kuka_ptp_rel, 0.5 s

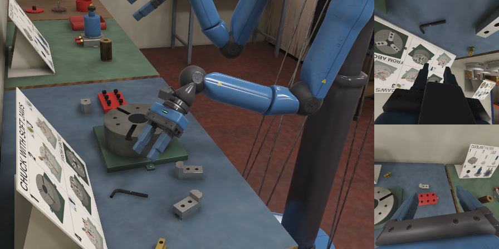R joints 15 12 140 0 -102 155, 528 -336 369, 74 -20 -64, 3 -95 32, 94. L joints -11 7 99 -34 -69 -135, 613 231 148, 65 40 -65, -53 85 0, 40. Torso joints 783. Base. Camera 796 1028 685, -30 -82 -49, -95 31 6

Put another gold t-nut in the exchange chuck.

R: PTP_REL {A1 0.11, A2 0.01, A3 -0.08, A4 0.10, A5 0.06, A6 -0.03}
L: PTP_REL {A1 -0.07, A2 0.04, A3 -0.06, A4 -0.06, A5 -0.04, A6 0.05}
SET_base({forward 78.9, left 29.3, turn_left 10.40})
